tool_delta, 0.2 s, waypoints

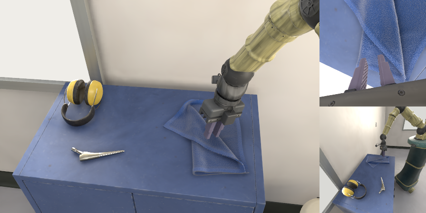R 115 717 637, -23 97 -4, 89 23 40, 21. Camera 811, -4 69 73, 100 5 0

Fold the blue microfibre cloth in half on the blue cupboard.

R545480511492497485503
